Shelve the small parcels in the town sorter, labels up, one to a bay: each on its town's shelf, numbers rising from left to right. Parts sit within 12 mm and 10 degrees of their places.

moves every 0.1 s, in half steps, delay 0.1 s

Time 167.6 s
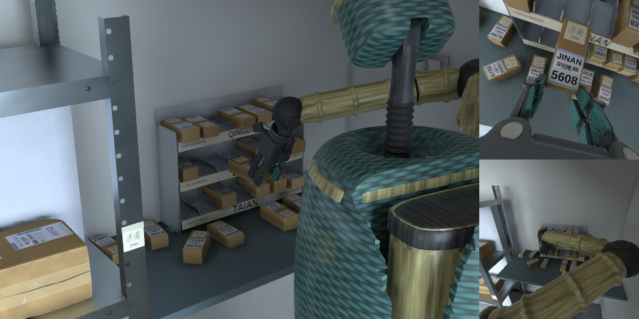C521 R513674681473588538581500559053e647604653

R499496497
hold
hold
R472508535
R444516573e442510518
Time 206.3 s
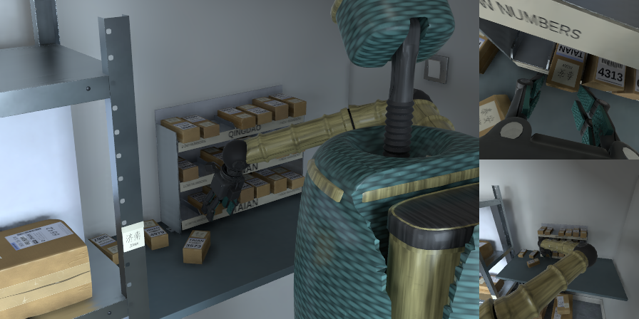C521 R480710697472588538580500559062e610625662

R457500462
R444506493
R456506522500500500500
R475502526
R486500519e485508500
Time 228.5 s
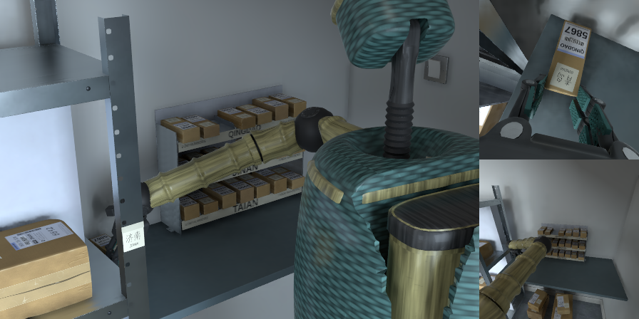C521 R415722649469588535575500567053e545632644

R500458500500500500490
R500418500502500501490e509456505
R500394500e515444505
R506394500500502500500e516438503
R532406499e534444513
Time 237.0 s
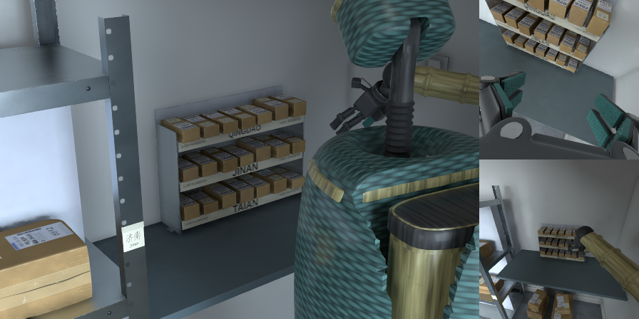C521 R575646697453574548571500570112e708619617

hold
hold
hold
hold
hold
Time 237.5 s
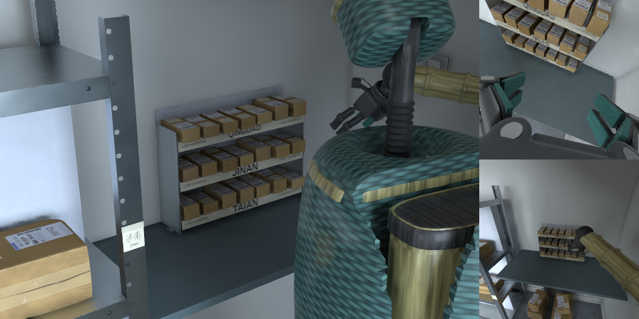C521 R575646697453574548571500570112e708619617

hold
hold
hold
hold
hold
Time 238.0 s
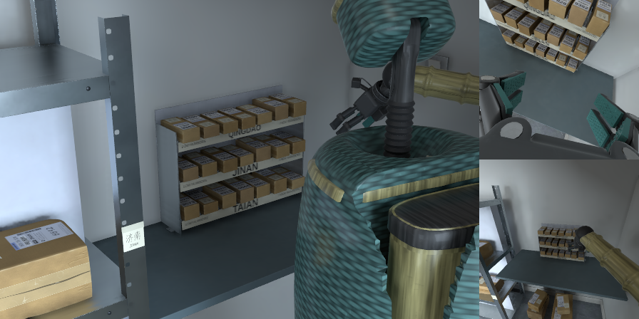C521 R575646697453574548571500570112e708619617

done
